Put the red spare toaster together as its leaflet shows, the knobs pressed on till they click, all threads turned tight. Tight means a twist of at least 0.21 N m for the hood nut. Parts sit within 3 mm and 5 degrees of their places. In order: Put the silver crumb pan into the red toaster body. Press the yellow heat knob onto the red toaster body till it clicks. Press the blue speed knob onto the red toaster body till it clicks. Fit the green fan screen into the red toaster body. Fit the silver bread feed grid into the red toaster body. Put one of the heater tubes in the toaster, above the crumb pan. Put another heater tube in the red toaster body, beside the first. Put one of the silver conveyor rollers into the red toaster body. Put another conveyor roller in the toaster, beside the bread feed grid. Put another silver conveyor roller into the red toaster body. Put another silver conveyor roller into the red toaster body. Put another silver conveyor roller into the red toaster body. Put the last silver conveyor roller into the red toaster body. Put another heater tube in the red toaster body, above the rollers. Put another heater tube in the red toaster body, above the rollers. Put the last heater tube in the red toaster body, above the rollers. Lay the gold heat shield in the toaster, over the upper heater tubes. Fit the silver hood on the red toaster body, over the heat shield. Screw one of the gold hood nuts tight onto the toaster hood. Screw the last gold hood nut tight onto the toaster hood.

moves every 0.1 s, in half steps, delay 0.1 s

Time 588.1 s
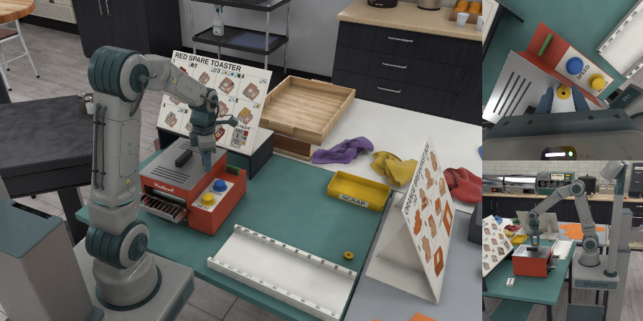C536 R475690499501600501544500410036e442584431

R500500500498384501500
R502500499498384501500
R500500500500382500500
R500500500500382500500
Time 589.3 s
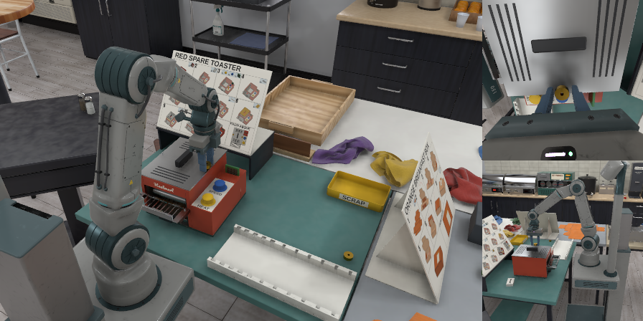C536 R475690499501600500521500598036e446584430

R500500500500384500500
R499500498500382500500
R500500500500382500500
R500500500500390500500
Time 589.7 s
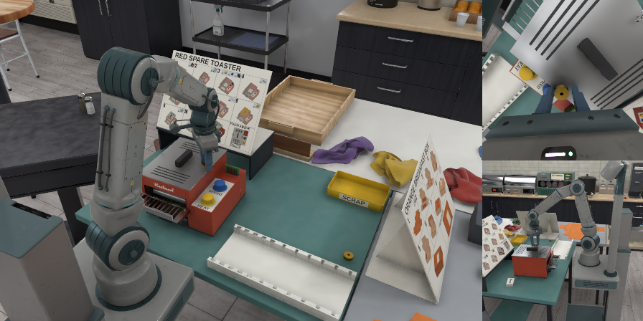C536 R475690499501600500443500582036e447584429

R502500499500430500500
R501500497500480500464
R502500499500542500500
R498500501500588500500
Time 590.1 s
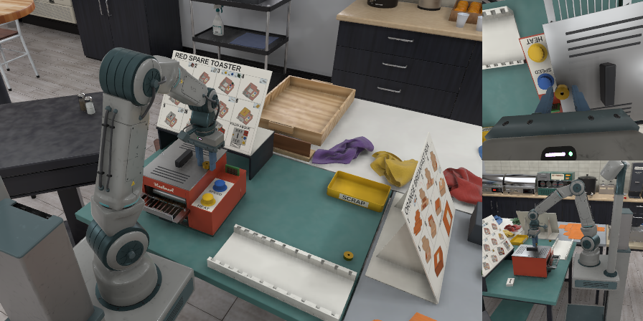C536 R475690499501600500417500555026e448584429

R498500501500612500500
R498500501500616500500
R498500501500618500500
R498500501500618500500
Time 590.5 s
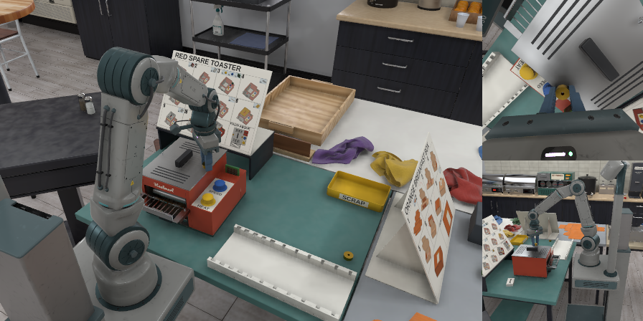C536 R475690499501600500478500598025e446584430

R498500501500616500500
R498500501500616500500
R498500501500618500500
R499500503500618500500
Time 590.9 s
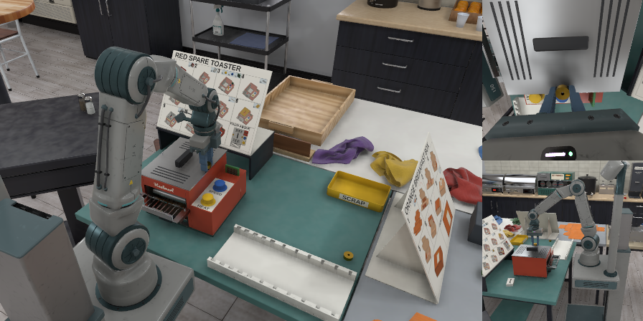C536 R475690499500600500557500582025e445584430

R499500503499616498500
R499500503499616498500
R499500503502618499500
R499500503502618499500
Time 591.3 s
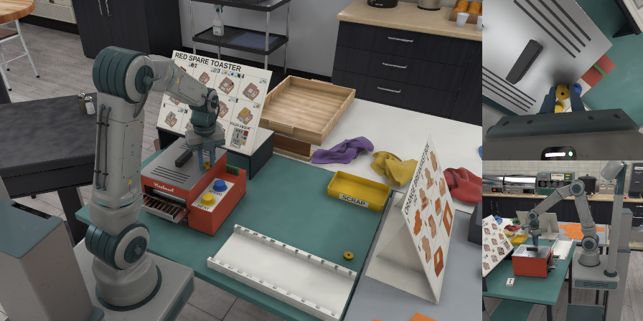C536 R475690499500600499599500514025e444584431

R499500503502618499500
R499500503500616500500
R499500503500616500500
R499500503499618498500
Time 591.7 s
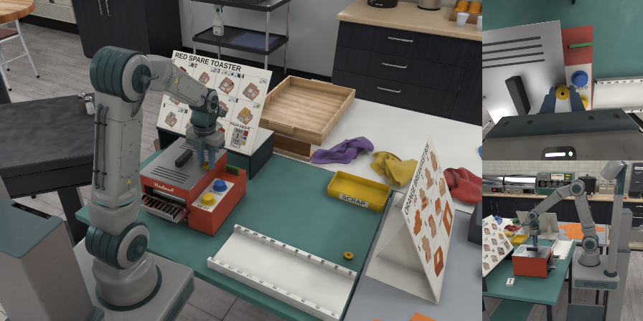C536 R475690499500600500578500437025e442584432

R499500503499618498500
R499500503500618500500
R499500503500616500500
R499500503500616500500
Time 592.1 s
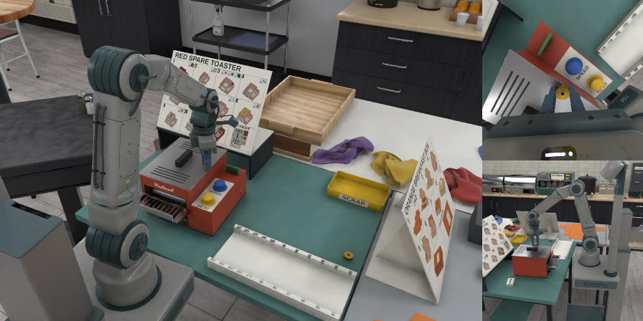C536 R475690499500600500506500400025e441584432

R499500503500616500500
R499500503500618500500
R499500503499618498500
R499500503499618498500
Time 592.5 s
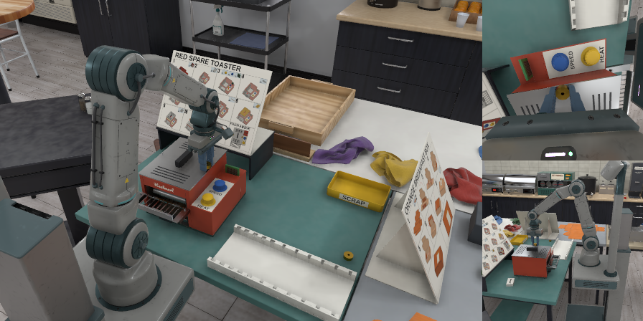C536 R475690499500600500431500427025e440584433

R498500501500616500500
R498500501502610499500
R498500501502572499500
R498500501500530500500
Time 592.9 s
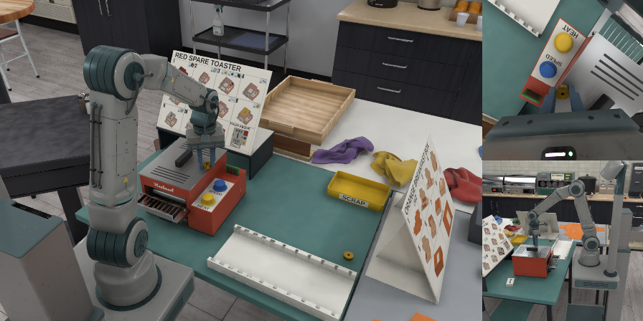C536 R475690499500600500400500497025e439584433

hold
hold
R498500501500454500511
R498500501500410500500
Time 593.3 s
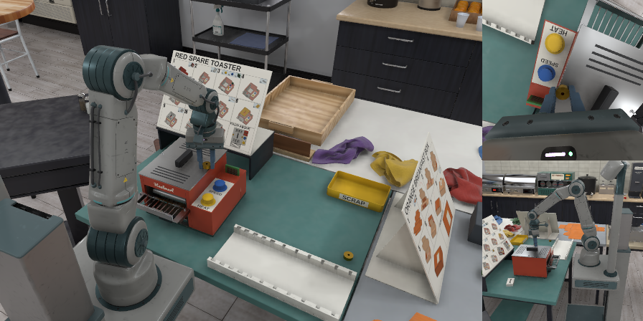C536 R475690499500600500400500501028e439584433

R500500500500386500500
R502500499500384500500
R500498500500384500500
R500500500500386500500
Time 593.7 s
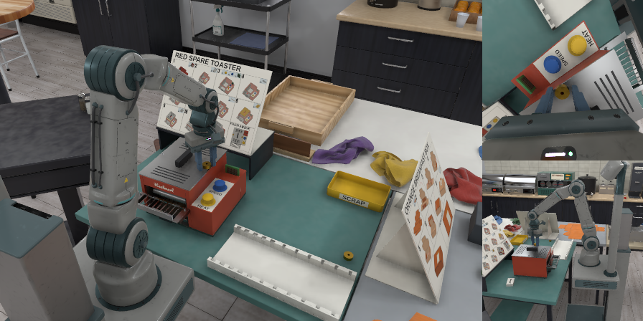C536 R475690499501600500429501430036e440584433

R500500500500386500500
R500500500500386500500
R502498499500386500500
R502500499500386500500
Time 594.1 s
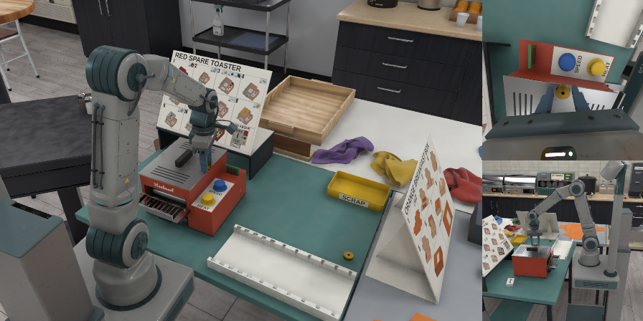C536 R475690499501600500501500400036e441584432

R500500500498384501500
R500500500498384501500
R500500500500386500500
R500500500500386500500e512500493
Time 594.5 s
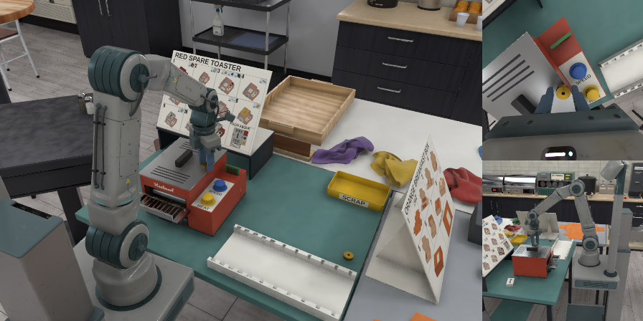C536 R475690499501600500573499432036e442584431

R500500500500386500500
R503500501500386500500
R500500500500386500500
R500498500500386500500
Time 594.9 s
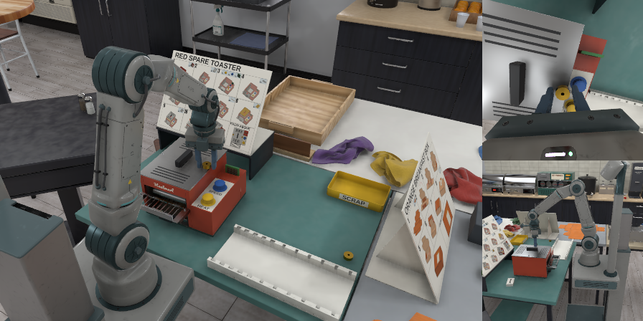C536 R475690499501600500600499505036e444584430

R500500500500386500500
R500500500500384500500
R500500500498384501500
R500498500498386501500
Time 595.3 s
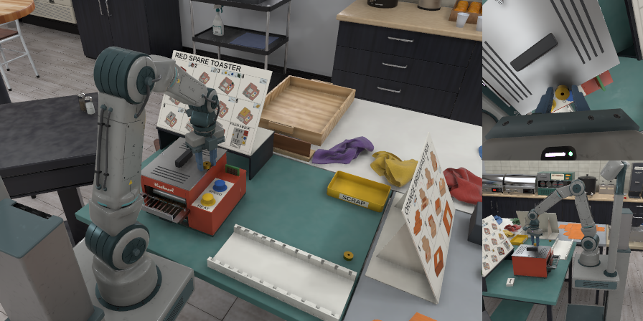C536 R475690499501600500565499576036e446584430

R500500500500386500500
R500500500500386500500
R500500500500386500500
R500500500500394500500
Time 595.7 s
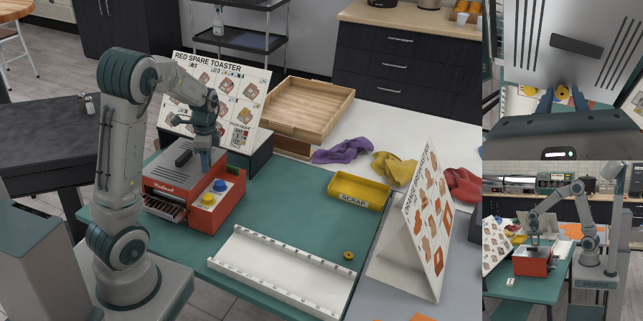C536 R475690499501600500491500600036e447584430

R501500497500430500500
R499498498500478500464
R500500500500538500500
R500500500500584500500
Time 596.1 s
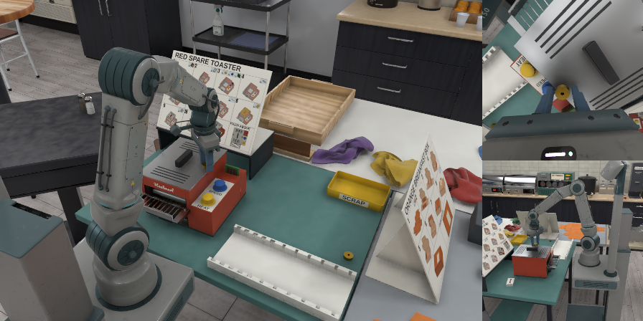C536 R475690499501600500455500589036e447584429

R500500500500606500500
R500500500502610499500
R500500500502610499500
R501500502500610500500
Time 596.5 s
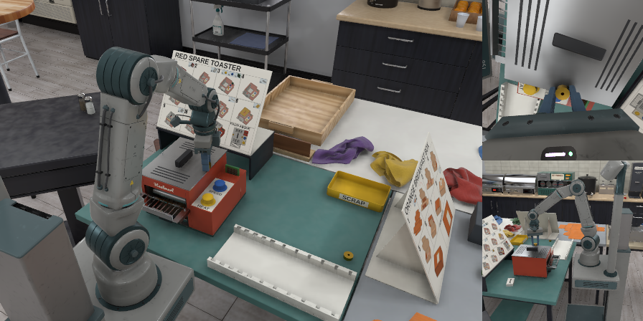C536 R475690499501600500526500597025e446584430

R500500500500610500500
R500500500500610500500
R500500500500610500500
R500500500500610500500
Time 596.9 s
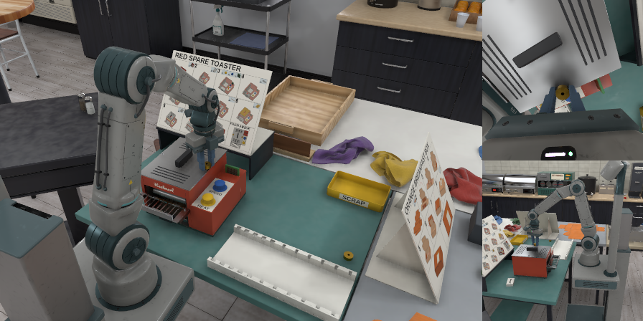C536 R475690499500600500586500551025e445584430

R500500500500612500500
R500500500500612500500
R500500500499610498500
R500500500499610498500
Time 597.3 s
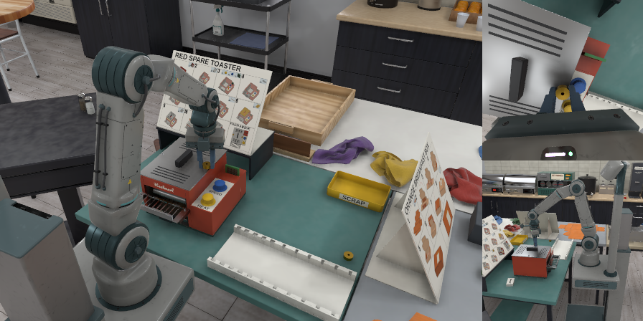C536 R475690499500600500597500476025e443584431

R500500500499610498500
R500500500499606498500
R498500501499588498500
R498500501499570498500
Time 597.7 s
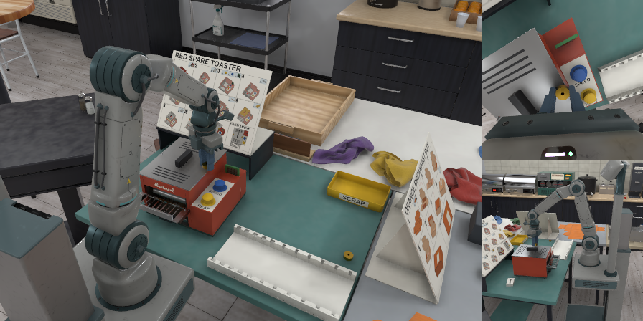C536 R475690499500600500554500416025e442584432

R498500501500558500500
R498500501500556500500
R498500501500554500500
R498500501500554500500
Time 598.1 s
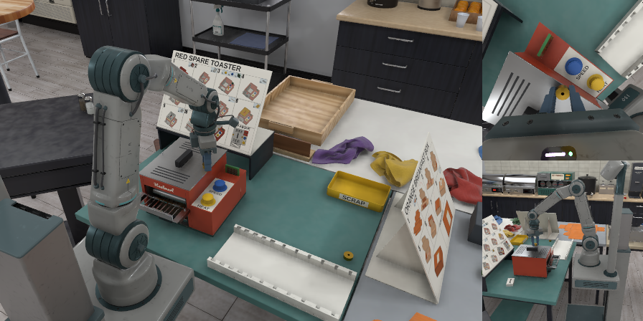C536 R475690499500600500515500401025e442584432

R498500501500554500500
R498500501500554500500
R498500501500554500500
R498500501500556500500
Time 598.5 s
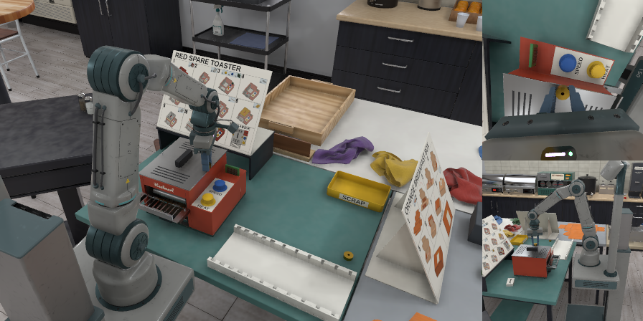C536 R475690499500600500477500403025e441584432

R498500501500556500500
R498500501500554500500
R498500501500554500500
R498500501500554500500
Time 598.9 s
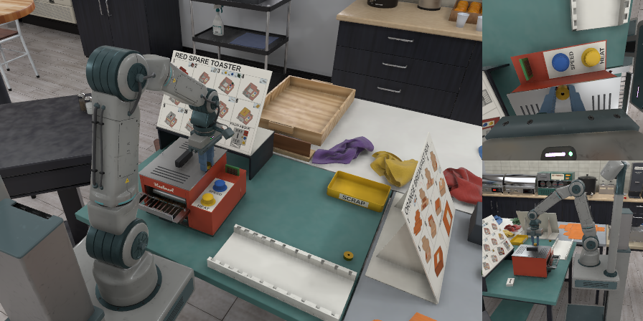C536 R475690499500600500442500419025e440584432

R499500503500554500500
R499500503500554500500
R499500503500554500500
R499500503499556498500
